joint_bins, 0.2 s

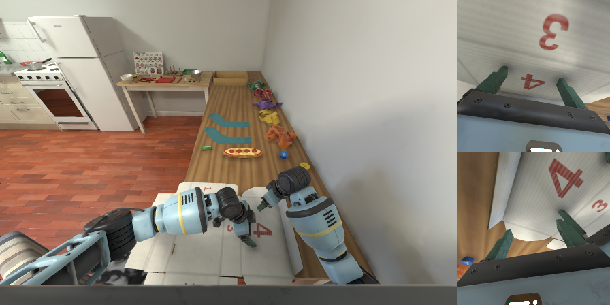R joints 30 11 -20 106 22 -104 -11, 454 -162 73, 23 16 -96, -60 80 -2, 89. L joints 59 12 -81 89 59 -64 -21, 367 -90 18, -2 -45 -89, 100 -5 0, 101. Torso joints 505. Base. Head 0 41. Camera 113 1 638, 75 0 -66, 0 -100 0

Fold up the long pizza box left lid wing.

156 130 118 80 156 136 61 219 128 128 128 128 128 128 128 234 128 128 128 128 128 128
